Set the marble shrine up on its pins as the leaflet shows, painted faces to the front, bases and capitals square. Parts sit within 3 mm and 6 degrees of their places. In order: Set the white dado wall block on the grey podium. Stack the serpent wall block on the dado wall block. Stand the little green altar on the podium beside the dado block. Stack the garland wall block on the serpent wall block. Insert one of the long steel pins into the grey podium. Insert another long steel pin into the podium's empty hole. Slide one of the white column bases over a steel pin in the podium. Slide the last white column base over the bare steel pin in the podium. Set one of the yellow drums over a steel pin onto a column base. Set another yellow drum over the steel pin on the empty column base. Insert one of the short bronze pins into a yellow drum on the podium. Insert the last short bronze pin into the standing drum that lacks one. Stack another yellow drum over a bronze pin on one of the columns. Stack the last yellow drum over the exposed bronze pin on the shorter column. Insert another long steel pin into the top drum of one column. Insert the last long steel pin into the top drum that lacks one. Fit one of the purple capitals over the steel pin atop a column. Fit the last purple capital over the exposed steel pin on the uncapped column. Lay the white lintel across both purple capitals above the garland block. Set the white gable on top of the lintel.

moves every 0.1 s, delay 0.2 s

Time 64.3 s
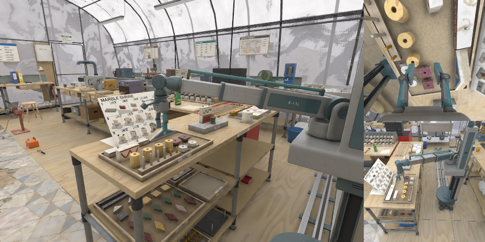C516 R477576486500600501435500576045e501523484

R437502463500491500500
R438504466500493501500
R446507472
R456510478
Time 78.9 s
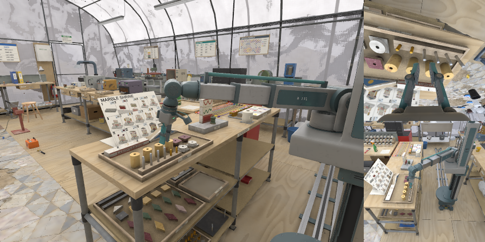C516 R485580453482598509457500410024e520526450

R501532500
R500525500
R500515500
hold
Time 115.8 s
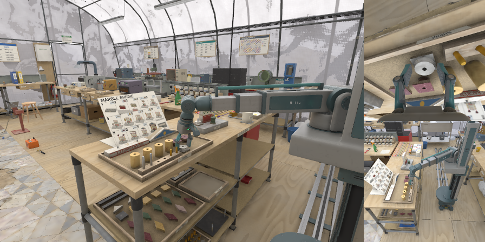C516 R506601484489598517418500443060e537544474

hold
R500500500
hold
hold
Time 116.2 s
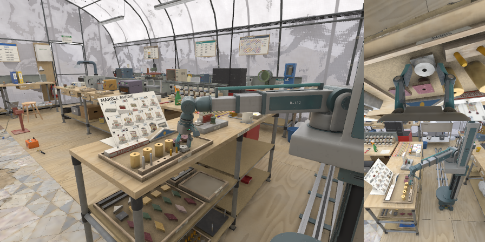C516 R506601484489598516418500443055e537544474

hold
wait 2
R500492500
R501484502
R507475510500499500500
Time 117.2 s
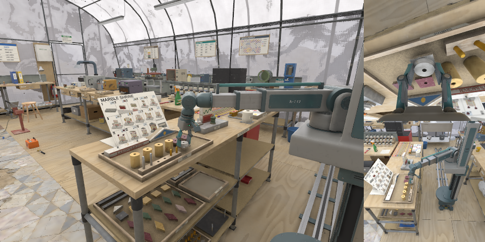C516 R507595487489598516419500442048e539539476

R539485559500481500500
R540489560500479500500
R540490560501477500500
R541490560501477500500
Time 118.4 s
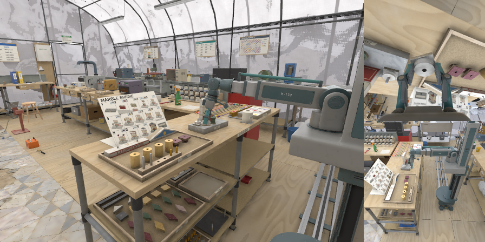C516 R543582542481598505471499404048e575528526

R540491560500477499500
R540491561500476499500
R540491561500476500500
R539491562501476500500
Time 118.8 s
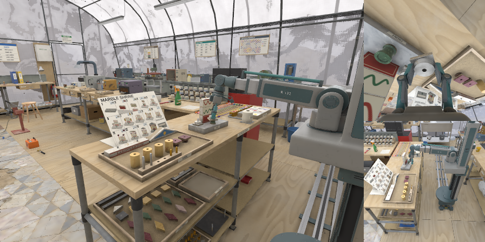C516 R556579561480598500496500400048e586526544

R538491563501477500500
R535491564501477499500
R531491565500478499500
R523492563500481500500
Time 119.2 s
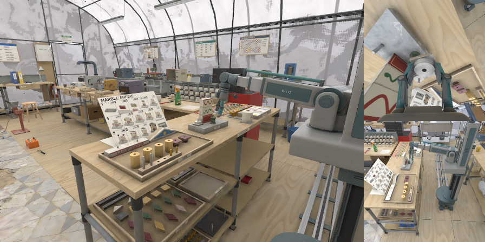C516 R568577581480598495522500402048e594524564

R513493559500484500500
R496496548501489500500
R480499536501492500500
R471505525
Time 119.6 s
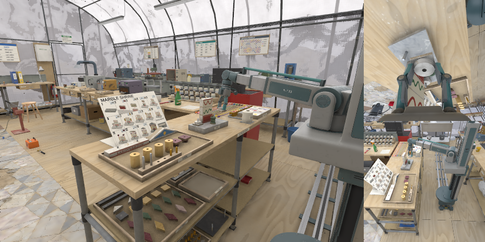C516 R576574601482598491543499410048e599521585

R470511518
R479515511
R489516506
R496514502500500500500
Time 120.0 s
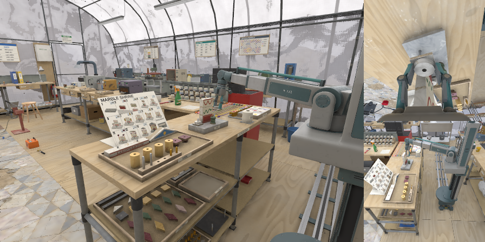C516 R569575611483598490549500413048e592522595

R499512500
hold
hold
hold
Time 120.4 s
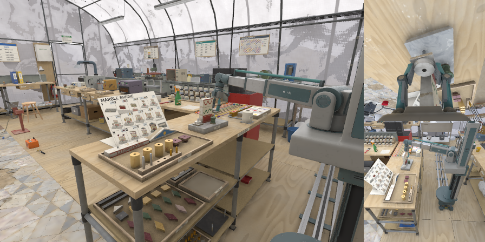C516 R566580612483598490549500413048e589526597

R500500500
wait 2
R500501500
R500503500
R500505500
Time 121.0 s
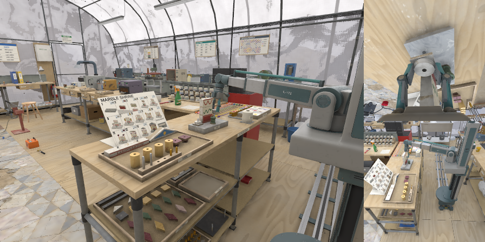C516 R566581612483598490549500413048e589527597

R500506500
R500507500
R500508500
R500508500
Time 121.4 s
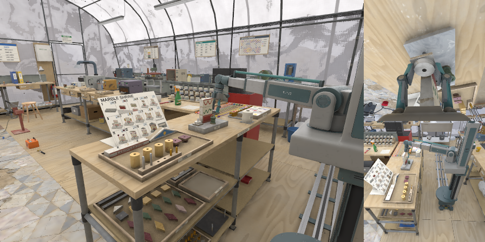C516 R566582612483598490549500413048e589528597

R500507500
R500507500
R500507500
R500507500
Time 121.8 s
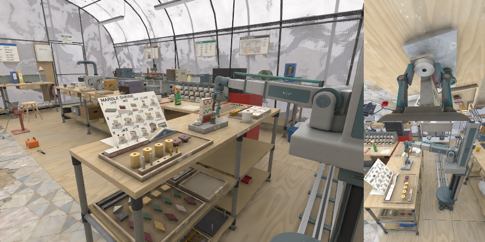C516 R566585612483598490549500413048e589530597

R500507500
R500507500
R500508500
R500508500
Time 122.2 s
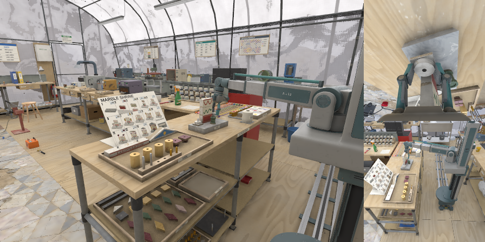C516 R566588612483598490549500413048e589533597

R500508500
R500507500
R500507500
R500507500
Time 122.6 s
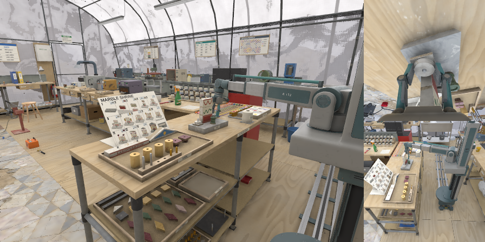C516 R566590612483598490549500413048e589535597

R500507500
R500507500
R500507500
R500506500
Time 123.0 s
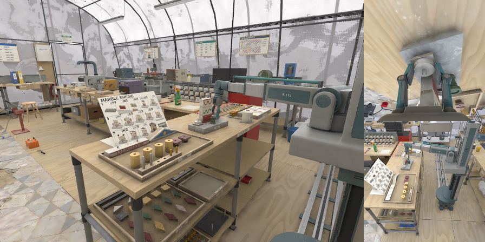C516 R566593612483598490549500413048e589537597

R500505500500500500512
hold
hold
hold
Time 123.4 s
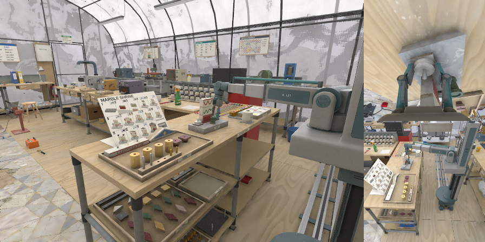C516 R566594612483598490549500413048e589538597

hold
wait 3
R500492500
R500482499
R501467498
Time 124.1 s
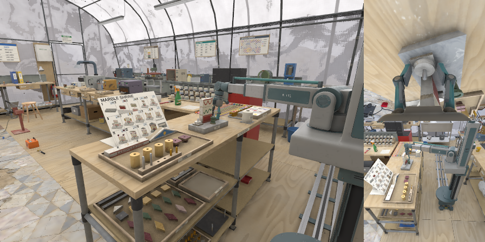C516 R566595612483598490549500413060e589538597

R502454496
R506445490
R511443482500499500496
R517453470
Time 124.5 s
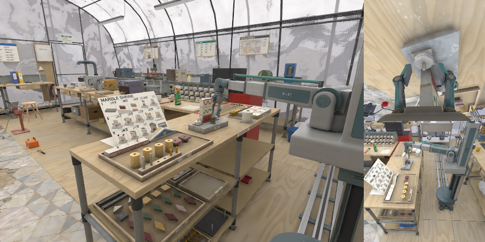C516 R566586612483598491549500413060e589532596

R520468461
R514484451500499500500
R504494443
R490500438500499500500
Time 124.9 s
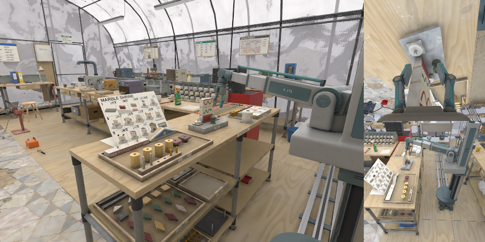C516 R570571604483598491550500413060e593518589

R478503436499498500500
R469504436
R463504437
R459504438500499500500
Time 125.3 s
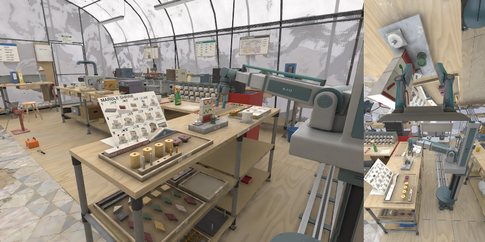C516 R569569586483598491551500414056e594517571

R456504440500498500500
R454504441
R453504442
R452504443499499501500
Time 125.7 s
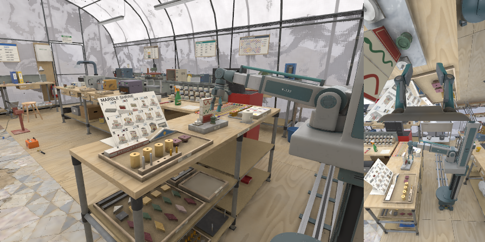C516 R557571566484598490552500415056e584519554

R452504443499498501500
R452504444
R452503444
R451503444500499500500
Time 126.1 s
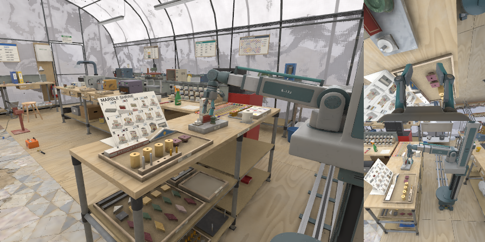C516 R540572545484598490554500416056e568520535

R451503444500499500500
R451504444500498500500
R452504443499498501500
R452504443499498501500
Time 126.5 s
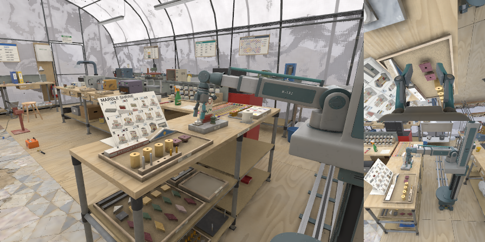C516 R525573527484598490555500416056e555521520

R452504443
R451504443
R451504444500499500500
R452505444
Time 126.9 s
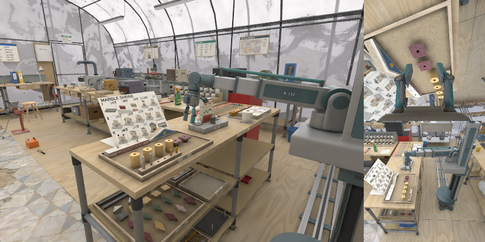C516 R512574511484598489556500417056e544522510

R454507446
R460509453499499501500
R467512462
R479514475
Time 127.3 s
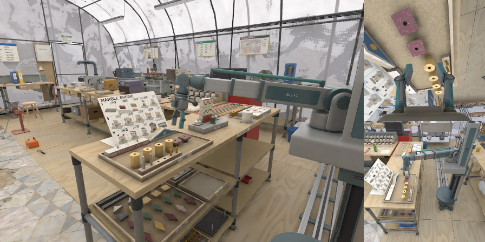C516 R495576491484598489557500418056e527523491

R489515486
R496514495
R499512499
hold
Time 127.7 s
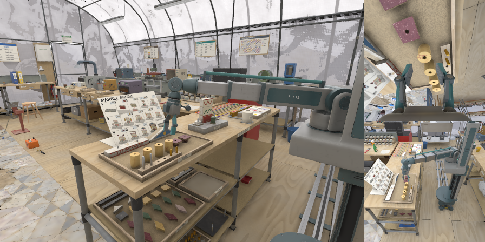C516 R488580484484598489557500418056e522526487

hold
hold
hold
R500507500
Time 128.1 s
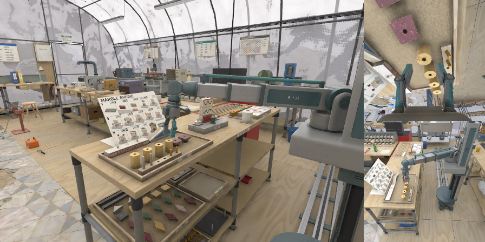C516 R488583483484598488557500418056e522529487

R499515500
R499527500
R500533500
R500531500
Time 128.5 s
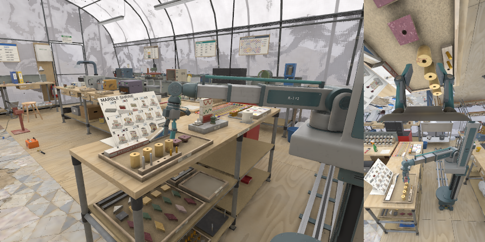C516 R488587483483598488557500418056e522532487

R500525500
R500515500
hold
hold
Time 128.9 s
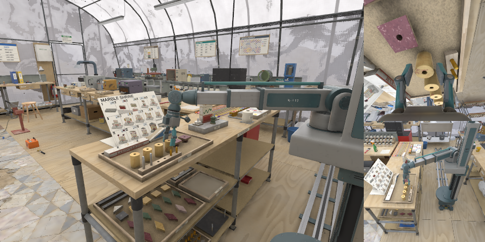C516 R488596483484598488557500418056e522540487

R500500500500500500475
hold
hold
hold
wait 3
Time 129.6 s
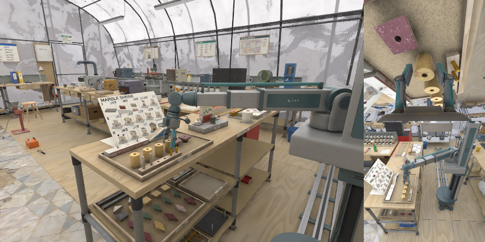C516 R488596483483598488557500418056e522540487

hold
hold
hold
hold
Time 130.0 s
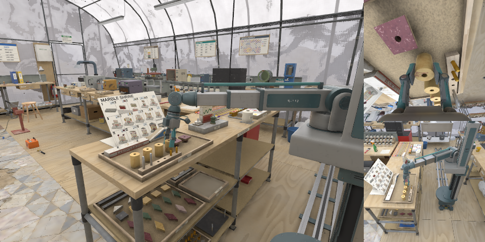C516 R488596483484598488558500418040e522540487

hold
R500493500
R501484501
R505470505
R510459511
R520454523
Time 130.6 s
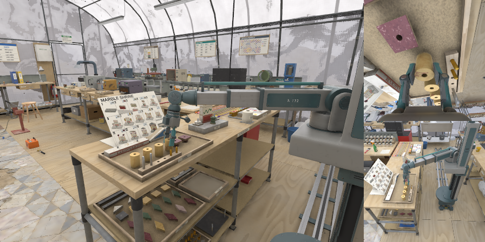C516 R488594483484598488558500418040e522539487

R529455534500499500500
R538462543
R543470549500498500500
R545478552500498500500
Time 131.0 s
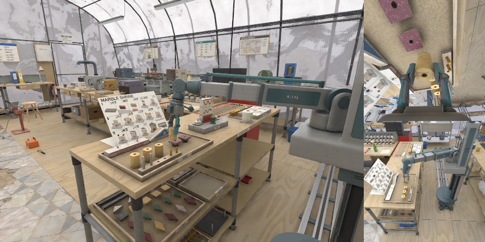C516 R496579493484598488558500419040e530525495

R547482554500498500500
R547485554500498500500
R548486554501498499500
R548486555501497499500
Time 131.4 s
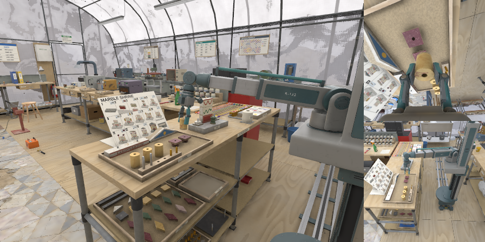C516 R508573507483598487560500420040e540521505

R548485555
R548485555500498500500
R547485554500498500500
R547485554500497500500
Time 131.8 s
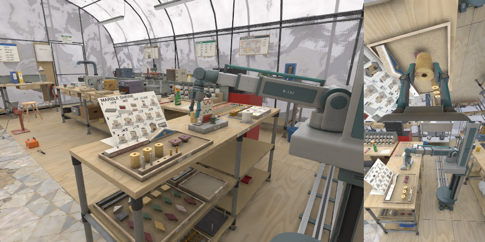C516 R523568525484598487562500421040e553517520

R547486555
R548486555500498500500
R548486555501498500500
R547485555501498500500
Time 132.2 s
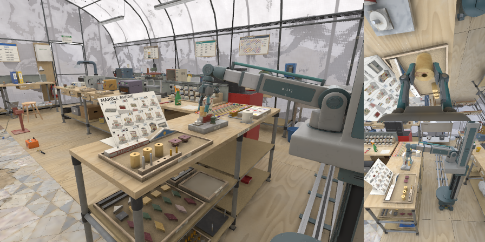C516 R540563545484598487564500423040e569512538

R547485555501498500500
R546486556500498499500
R544486557500498499500
R542485559500497499500
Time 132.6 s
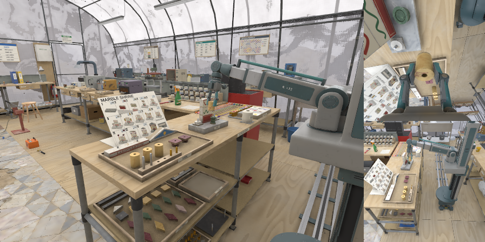C516 R553559560484598487565500424040e578510549

R540485561
R536485563500498500500
R531486564500498500500
R519488563500498500500
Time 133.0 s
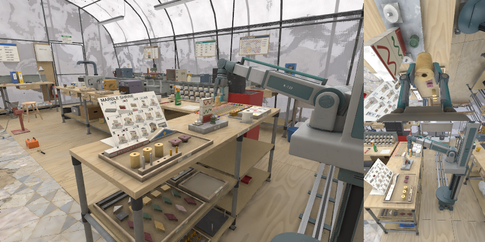C516 R566555579485598486567500426040e589506566

R506491560500498500500
R492501554501498500500
R484513547
R482532537501499500500
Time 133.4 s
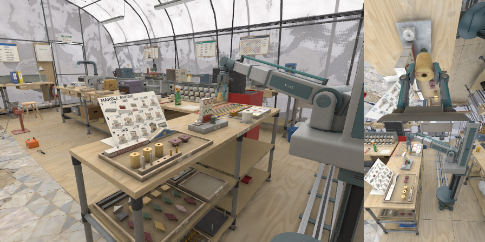C516 R572551599485598485569500428040e594502585

R485546527
R490551517500499500500
R495547509
R498536503
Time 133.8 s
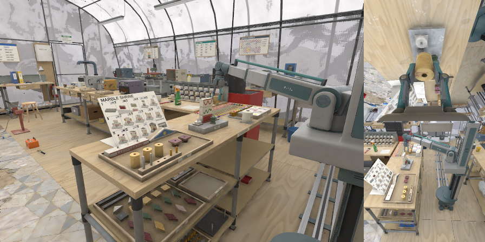C516 R566561611485598486570500429040e588508597

R500527501
R500518500
R500513500
hold
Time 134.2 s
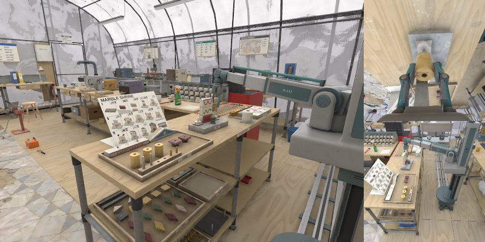C516 R565574612485598485570500429040e587521599

hold
hold
hold
R500500500
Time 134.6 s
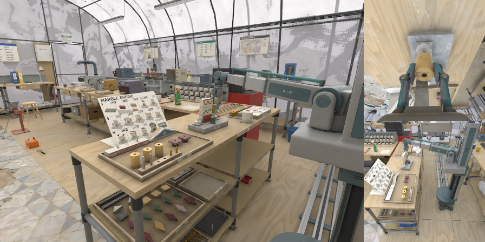C516 R565576612485598485570500429040e587522599

R500502500
R500504500
R500506500
R500507500
R500507500
R500507500
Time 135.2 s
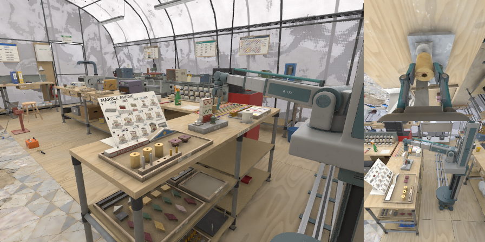C516 R565577612485598485570500429040e587524599

R501507500
R501507500
R500507500
R500507500
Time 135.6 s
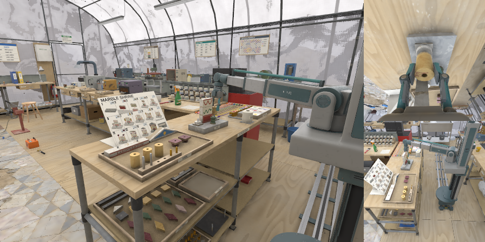C516 R565579612485598485570500429040e587526599

R500507500
R500507500
R500506500
R500505500500500500512
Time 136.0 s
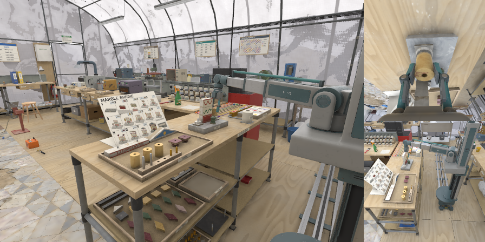C516 R565582612485598485570500429040e587528599

hold
hold
hold
hold
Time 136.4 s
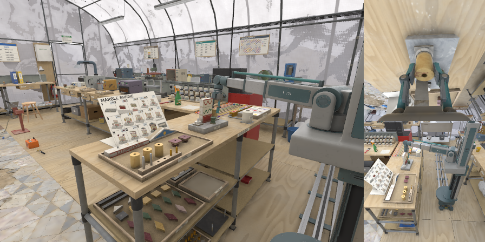C516 R565583612485598485570500429043e587529599

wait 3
R500492500
R500483500
R500471500
R500463499500501500500
